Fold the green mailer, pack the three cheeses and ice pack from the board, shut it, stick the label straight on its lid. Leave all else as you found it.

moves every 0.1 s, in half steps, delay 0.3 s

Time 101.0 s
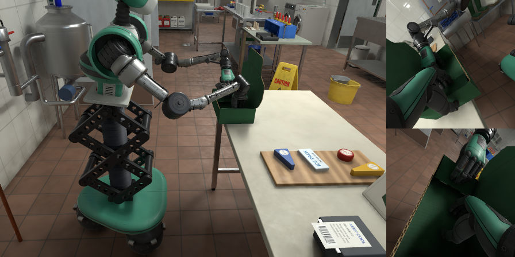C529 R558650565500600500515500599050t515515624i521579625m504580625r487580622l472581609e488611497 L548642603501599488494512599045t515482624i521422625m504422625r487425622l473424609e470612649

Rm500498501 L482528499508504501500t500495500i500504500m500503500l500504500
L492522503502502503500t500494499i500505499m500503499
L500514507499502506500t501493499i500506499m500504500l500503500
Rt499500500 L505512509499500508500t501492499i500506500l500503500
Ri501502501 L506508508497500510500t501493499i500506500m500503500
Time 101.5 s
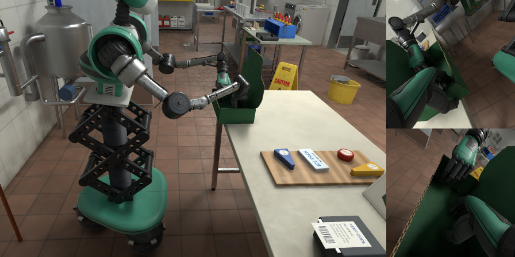C529 R558650565500600499514501599050t515515624i521579625m504580625r487580622l472581609e488611497 L542648604500600496497504600035t515478624i521427625m504427625r487428621l473429609e467614651

Rm500498501 L505506509495500509500t501492498i500507499m500504499l500503500
L506508511490502510500t500492498i500509498m500506499l500503500
L505508514487502513500t500492498i500510498r500501500
Ri501502501 L505506514487502513500t500492498i500511497m501507498
Rt499499500 L504506512489500509500t501492498i500512497m501507498
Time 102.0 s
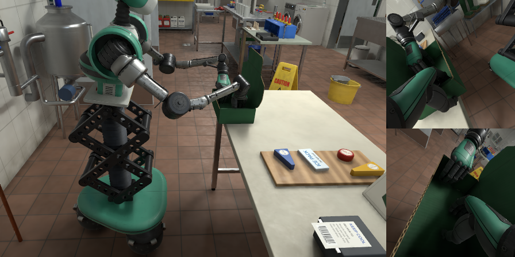C529 R558650565500600500515500599050t515515624i521579625m504580625r487580622l472581609e488611497 L542649605493599493497507600026t516471623i521430626m504430625r487428621l473433609e469613650

Lt501491498m501508498r500501500
L505506509t501491498i499513497
Lt501490497i499514496m500509497r500501500
Lt501489497i499515496r500501500
Lm500510497r500502500l499502500
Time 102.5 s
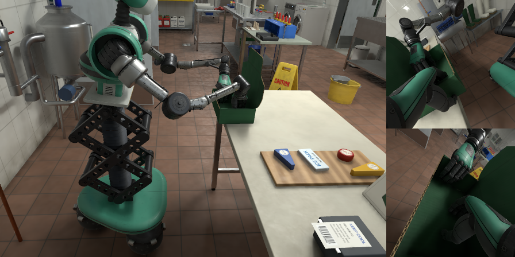C529 R558650565500600500515500599050t515515624i521579625m504580625r487580622l472581609e488611497 L542649606487598484497516599023t516468623i521430626m504430625r488429621l473433609e470613648

Rt499498501m499497501 Lt501488497i500516496
Lt501487496i500517495r500502500
Lt501486495m501511496r500502500l500503500
Lt501485495i499518495
Rt499498500 Lt501484494r500503500
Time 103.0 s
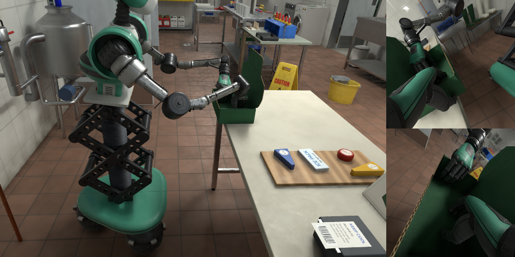C529 R558650565500600500515500599049t515515625i521579626m504580626r487580622l472581609e488611497 L542649606487598484498516599022t516468623i521431626m504431625r487430621l473434609e470613648

Ri501503501 L505506509498500504500t501482493i500519494m500512496l500503499
L505506509495500504500t502481493i500519494m500511497r500503500l500503499
Rt499498499m500498500 L505504509494500505500t502481493r500503499
L505504506492500503500t502480493i499518494m501510497r500503499
Ri501504500 L505504506492500503500t502480492i499519493m501510497r500503500
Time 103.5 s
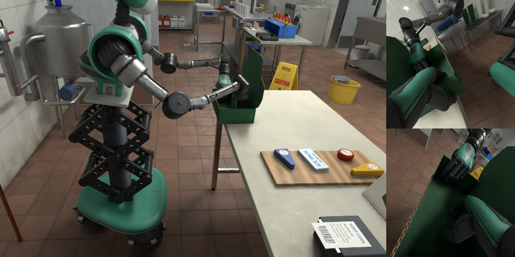C529 R558650565500600500514500599049t515515625i521578626m504579626r487580622l472581609e488611497 L542649607486597482498518598014t516465622i521435625m504435624r487434621l473437609e470612648

Rt500500501 L505504504494500502500t502479491i499519493
Rt501501500 L505502504495500504500t503478490i499518493m500508497r500502500
L505502504495500504500t503477490m500507498r500503499
Rt501501500 Lt503476489i499517493m500507498l500501500
Lt503474488i499518493r500502500
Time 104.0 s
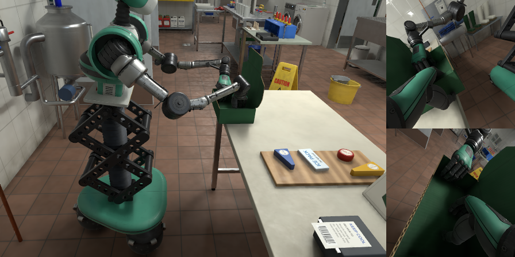C529 R558650565500600500514500599051t514513624i521579625m504579625r487580622l472581609e488611497 L542650608484596478498522597005t515461621i521441624m504441623r487438621l473438608e471612648

Lt504473487i499519492m500508497r500502500
Lt504471486i500520491m500509496l500502500
L507504500498498507500t504475488i502519492m501508497r500502500
Rt501502501 L510506497501500517500t503480492i503516494m501507498
L510506497504502525500t502483493i500513495m501505498
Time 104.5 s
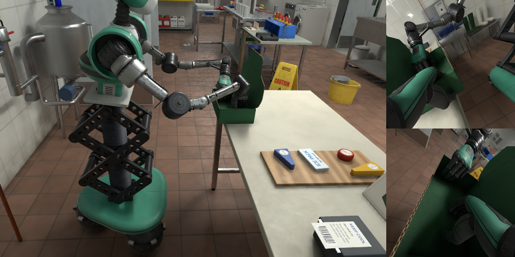C529 R558650565500600500514500599051t514514624i521580625m504579625r487580622l472581609e488611497 L541649608483596477499523597003t515461622i517442624m504443624r487441620l473438608e471612648

L509508495502502526500t500485495i498511496
Rt502502500 L510514497501502524500t500487496m500503499
Ri501503501 L510522497500502526500t501487496i500510496
L509530498500502526500t502483494i499511497m500505499l500499501
L507536500501502527500t501483494i499510497
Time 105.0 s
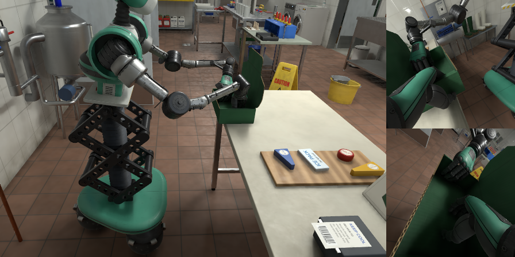C529 R558650565501600499515501599051t514514625i521580625m504580625r487580622l472581609e488611497 L542649607471593479498521598004t515462623i521442625m504443624r488443620l473440608e479606642

Ri501502501 L503540500502502526500t500483494m500503499r500499501
Rt502500500i502501501 Lt498483494l500501500
Rt502499500i502500501 L496538501
Rt502498500 L493534500500496520500t496484494r500501500
R512510503500500503500i503498501 L512510503500500503500i499507497l501501500
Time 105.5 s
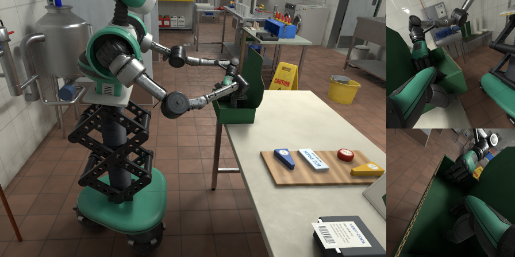C529 R557650564501600499515500599049t515516625i520582626m504579625r487580622l472581609e488611497 L544649607466592481501521598004t521464624i521444625m504446624r487442621l472439609e485599637

Rt502497500
Ri502498500m500501500 Li499508497r500501500
Rt499500500m500502500 Ll501501500
Rt498500500
hold
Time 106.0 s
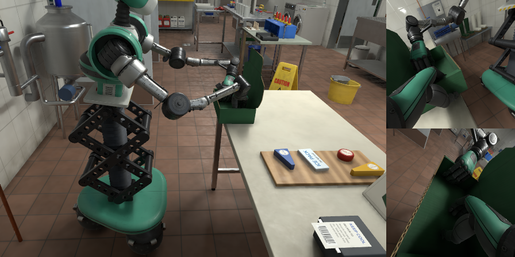C529 R559650565500600501516499599050t518513624i522579626m504577626r487580622l472581609e488611497 L546649608469593482503520598004t521463624i521444625m504445624r487443621l472440609e484601639

Rt498500500i500499500 B503500500
B511500500
B520500500
B527499500
Ri499499499 B531499500
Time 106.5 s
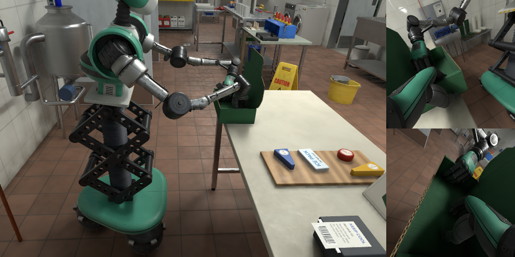C529 R559650565501600500515500599051t516514624i522580626m504579626r487580622l472581609e490611497 L546649608467593482503520598004t520464624i521444625m504445624r487443621l472441609e486600638

B533500500
Lt498484494r500501500l500501500 B532500500
B528500500
Rt500501500i500501500 B522499500
B514500500
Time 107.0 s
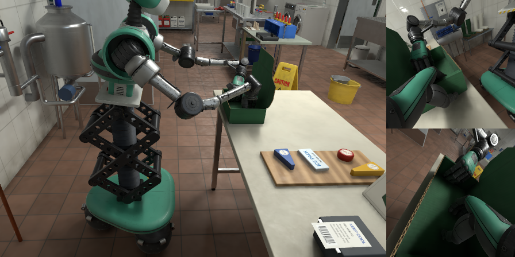C529 R574650565501600500515500599050t515514624i521579625m504579625r487580622l472581609e505611498 L561649608467593482503520598004t520464624i521444625m504445624r487443621l472441609e501600639

Rm500501500
Ri500501501
Rt499501500
hold
hold
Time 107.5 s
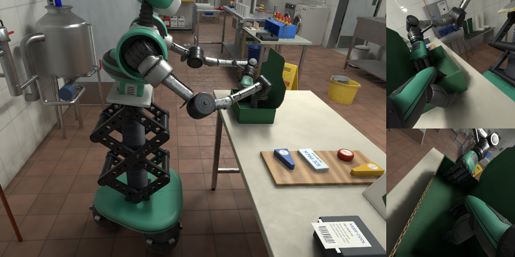C529 R582650566500600500515500599050t515514624i521579625m504579625r487580622l472581609e512611498 L569649609468593482503520598004t520464624i521444625m504445624r488444621l472442609e508600640

R503502500500500500500 L503502500500500500500
hold
Lt499485494r500501500l501501500
Ri500502500
hold
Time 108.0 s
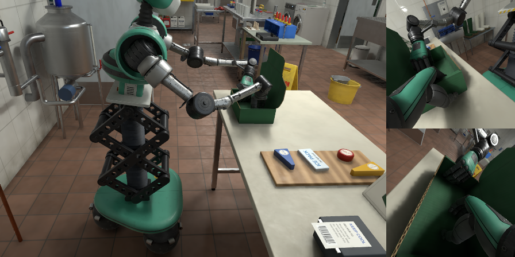C529 R583650566501600500515500599050t515514624i521579626m504580625r487580622l472581609e512611498 L570649609469593483504519598004t520463624i521444625m504445624r488444621l472442609e508600640

L500500500500500500500
hold
Rt501500500
hold
Ri501502500 Lt500490497i500506498m500502499r500501500l500501500
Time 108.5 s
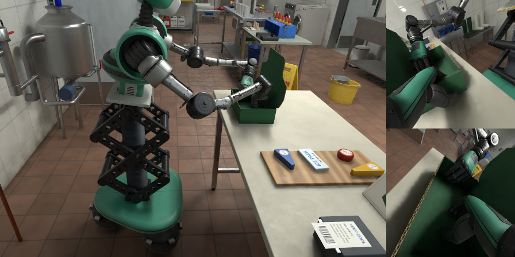C529 R583650566501600500515500599050t515515624i521579626m504580625r487580622l472581609e512611498 L570649609469593483504519598004t520463624i521443625m504445625r488445621l472444609e507600640

Lt500497499i500502499m500501500r500501500l500501500
Rt501499501 L499500498498498504500t500501500i500499500m500499500r500499500l500499500
Li500498500m500498500r500498500l500497500
Ri500501500 Lt500501500i500498500m500497500r500497500l500496500
Ri499499500 Lt500501499i500497500m500497500r500496500l501496500
Lt499506500i500493500m500493500r500491500l501492500
Lt496513500i500488500m500488500r500490500l499487500
Rt500499499 Lt496511500m500489500r500489500l500488500
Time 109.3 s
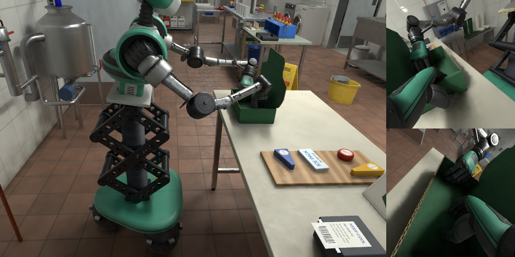C529 R583650566501600500515500599051t515515625i522581626m504580625r487580622l472581609e512611499 L570649609468593482503520598009t520466624i521441625m504442625r488443621l472441609e508600640

Lt496506500r500492501
hold
hold
hold
hold
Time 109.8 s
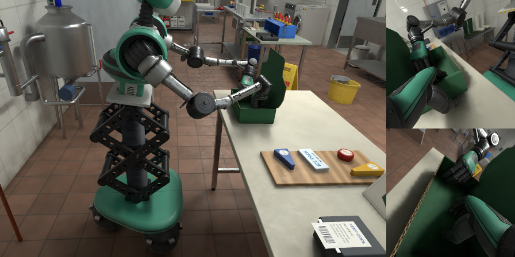C529 R583650566501600500515500599051t515514624i521580625m504580625r487580622l472581609e512611499 L570649609468593482503520598034t516478624i521429625m504429625r487429622l472427609e508600640

hold
Ri500499500
R502498499498500501500t500500501 L498496501t500503500i500497500m500496500r500497500l500497500
R505484496494504502500 L498482501503498498500
R509462495492506503500 L498464501507496492500
R504428495t500501500 L497434502512494483500
R495408496 L494412502514490476500
R488404494500502500500 L493414500516486472500
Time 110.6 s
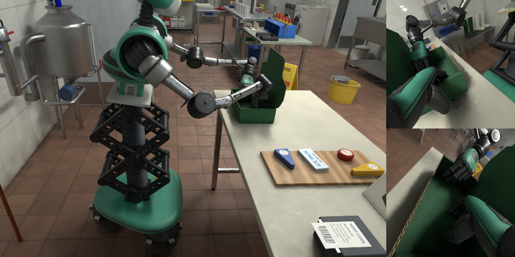C529 R584647566499600497517503598051t515514625i521579625m504580625r487580622l472581609e513609499 L570645609470594484502518598040t515480624i521426625m504425625r487426622l472424609e506602642

R482418493500502500500t500496499i500504500m500503500r500504500l501503500 L492432499515486473500t500504500i500496500m500497500r500496500l501496500
R476442486500504500500t500491500i500509500m500509500r500509500l500509500 L486452498512484473500t500509500i500490500m500491500r500490500l501493500
R470464475499508498500t500488500i500512500m500511500r500512500l500511499 L478464497510482474500t500509500l500490500
R458474462499516496500 L464470495510480474500
R447474450498524494500m500504500 L454472493511478471500
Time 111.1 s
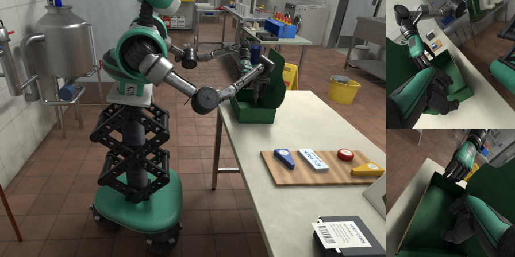C529 R581626564500600497520503598057t515511624i521583626m504583625r487584622l472586609e516604495 L569627610494600495493505600048t515484624i521422625m504422625r487421622l473420609e497606653

R437476438500528493500 L445476492511476471500
R433478433500532493500l500501500 L441478490509474473500
R433482430498534491500 L440480491508476474500
R435484432497534492500 L443482491509478475500
R440486435498532494500 L448484492509480478500
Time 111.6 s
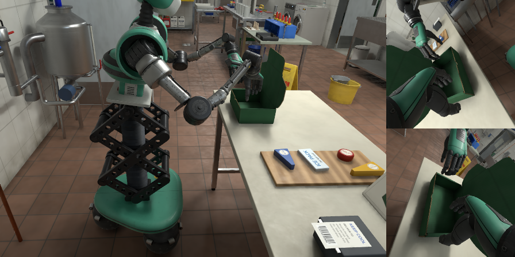C529 R567619550505600495540502592075t515502625i521591626m504591625r487592622l472593608e505610478 L559620609519598506472499596059t515490624i521416625m504416625r487416622l472413609e482613663

R447488445498528494500 L454488493507482482500
R460492458499520496500 L465490497505486486500
R474496470499514498500 L478494497503492490500
R488498484498508501500 L489498499502496496500
hold
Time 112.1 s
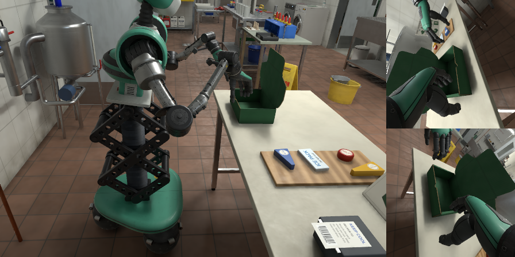C529 R553616535511599492562500578075t515502625i521591626m504592625r487592622l472592608e490610462 L547616607535592517456500590059t515490624i521416625m504416625r487416622l472413609e469614670

L500500500
R500500500
hold
hold
R499498498 L497498500
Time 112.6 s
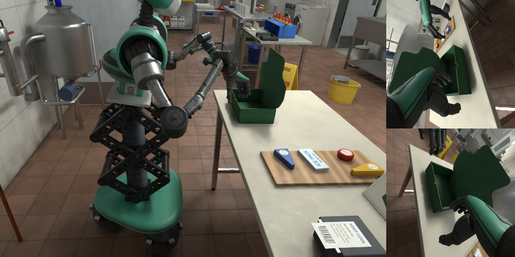C529 R551616533510599491565500576075t515502625i521591626m504592625r487592622l472592608e488610461 L545616607536591519454500589059t515490624i521416625m504416625r487416622l472413609e468614670

R496498498 L496496501
L496496501
hold
hold
hold
B501499500
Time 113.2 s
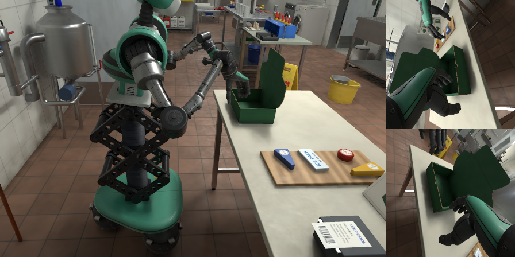C529 R550615532510599491565500576075t515502625i521591626m504592625r487592622l472592608e488610460 L545615607536591519454500589059t515490624i521416625m504416625r487416622l472413609e468614670

B503494498
B506486496
B510477494
B513468492
B516461489
B519455488
B522449486
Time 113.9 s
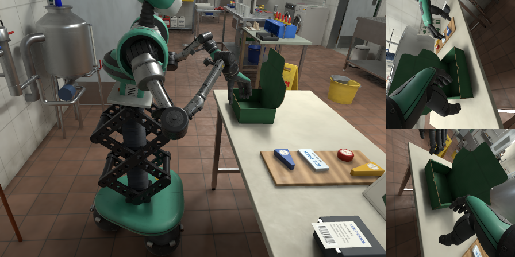C529 R553615525510599490566501575075t515502625i521591626m504592625r487592622l472592608e490610451 L548615600536591518455500590059t515490624i521416625m504416625r487416622l472413609e474614661

B524444485
B526440483
B527436483
B528433482
B528432482
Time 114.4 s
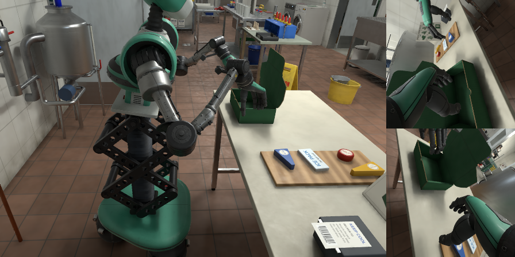C529 R564615494509599490570501572075t515502625i521591626m504592625r487592622l472592608e498610422 L563615569537591516460500592059t515490624i521416625m504416625r487416622l472413609e492614633

B528432481
B528433482
B527435482
B526438483
B524442484
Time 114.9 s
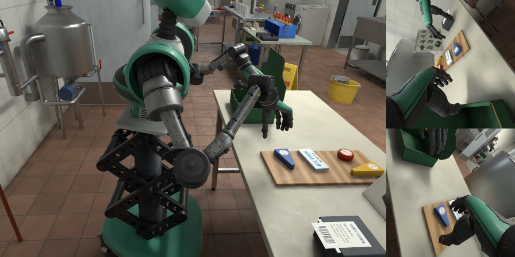C529 R576615452509599490574501567075t515502625i521591626m504592625r487592622l472592608e505610385 L580615527538591514466500594059t515490624i521416625m504416625r487416622l472413609e514614595

B523447486
B520453487
R498498504499500498500 B518459488
B515466490
B512474493
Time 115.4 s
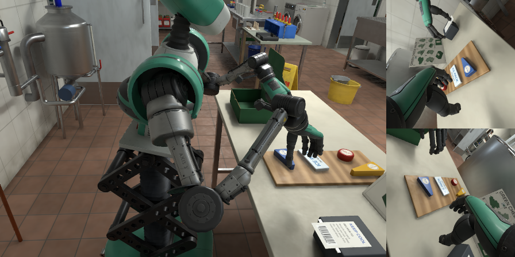C529 R584616414508599490578500563075t515502625i521591626m504592625r487592622l472592608e509610353 L592615489539591512471499596059t515490624i521416625m504416625r487416622l472413609e529614563

B507482495
B504490497
hold
hold
hold
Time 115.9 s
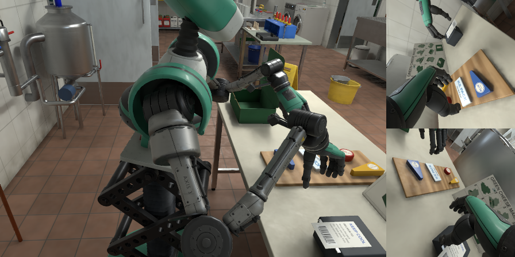C529 R587616396508599489580500560075t515502625i521591626m504592625r487592622l472592608e510610339 L598615470539592511474499597059t515490624i521416625m504416625r487416622l472413609e536614548

hold
R500500497
hold
hold
hold
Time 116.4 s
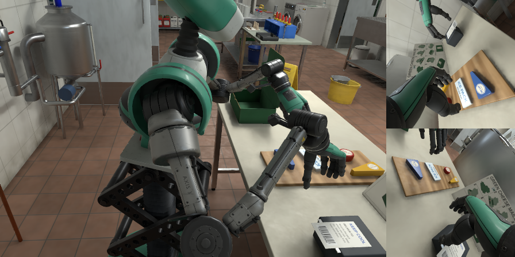C529 R587615396508599489580500560075t515502625i521591626m504592625r487592622l472592608e510610339 L597615471539591511474500597059t515490624i521416625m504416625r487416622l472413609e536614548

R500500500500506500500 L532500493
R499500498500514500500 L566500484
R499500496500518500500 L590500479500498500500
R499500496500520500500 L599500477
R499498498500522500500 L601500477
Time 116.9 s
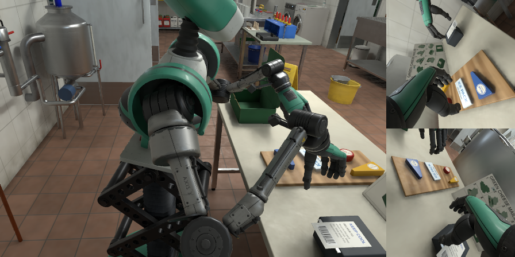C529 R587615396508599488581500558075t515502625i521591626m504592625r487592622l472592608e510610339 L602615470539591511474500597059t515490624i521416625m504416625r487416622l472413609e540614545

R499498498500524500500 L600500479
R499500496500524500500 L601504477499498498500
R499500496500524500500 L603510476
R498498497500524500500 L607520475
R498498497500522500500 L609528474
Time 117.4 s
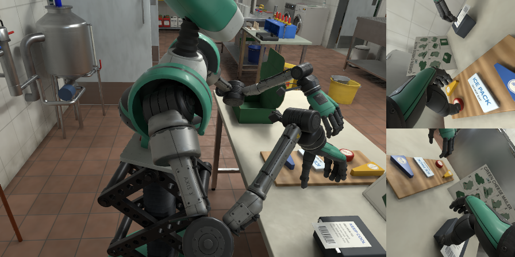C529 R587615395506599487591500541075t515502625i521591626m504592625r487592622l472592608e511611340 L627616464538592511473499596059t515490624i521416625m504416625r487416622l472413609e554610533

R499498498500518500500 L606532477498498497500
R500500497500516500500 L594532478
R499500498500512500500 L575526483
R499500498500510500500 L553520487
L528510494
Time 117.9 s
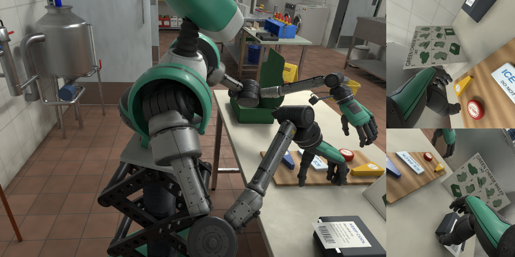C529 R587615394503599487597500523075t515502625i521591626m504592625r487592622l472592608e513612342 L654622458538592511472500596059t515490624i521416625m504416625r487416622l472413609e565603517

hold
hold
L500500500
hold
hold
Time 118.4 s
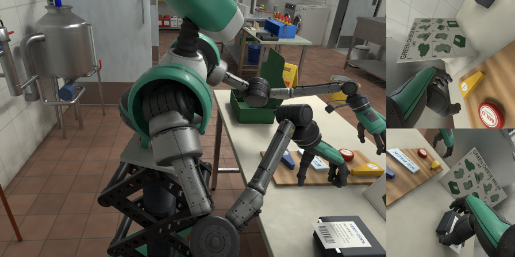C529 R586615394502599486599500517075t515502625i521591626m504592625r487592622l472592608e514612342 L663626456539591511472500596059t515490624i521416625m504416625r487416622l472413609e568600512

L501526484500504500500
L501552472500508500500
L501568469500508500500
L503566478500506500500
L500560487
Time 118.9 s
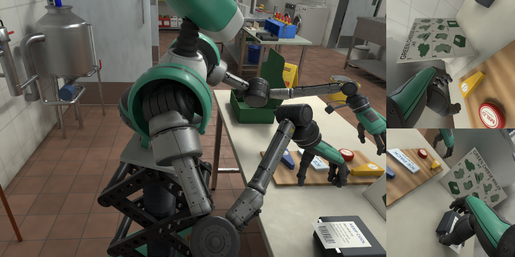C529 R586615394502599486599500517075t515502625i521591626m504592625r487592622l472592608e514612342 L663629454539591511473500596059t515490624i521416625m504416625r487416622l472413609e568601509

L499550496t500496500i500503500m500502500r500503500l500502500
L498536501t500490500i500509500m500508500r500508500l500508500
L498524501t500487500i500512500m500511500r500512500l500511500
L500512500t500489500i500512500m500511500r500512500l500511500
Lt500491500i500512500m500511500r500506500l500511500
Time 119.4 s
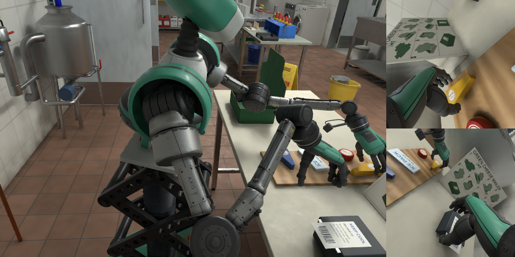C529 R586615394502599486599500517075t515502625i521591626m504592625r487592622l472592608e514612342 L664645450539591509477500597056t515488624i521418625m504417625r487417622l472414610e566604505

Lt500499500i500499500m500498500r500502499l500504500
Lt500493499i500499500m500498500r500502499
Lt501487497i500501499m500499499
Li500504498m500502499
Lt501487497i500508498m500505499l500502500
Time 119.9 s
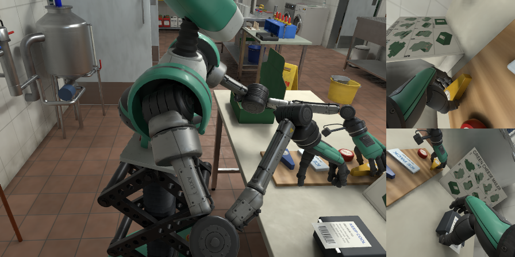C529 R586615394502599486599500517075t515502625i521591626m504592625r487592622l472592608e514612342 L664647450540591509477500597039t515482625i521429626m504426625r487426622l472429610e566604505

Lt500488498m500506499r501503499l500503500
hold
Lm500504499
L500496500
L500474500i500506499
L500446503
L503414513500502500500
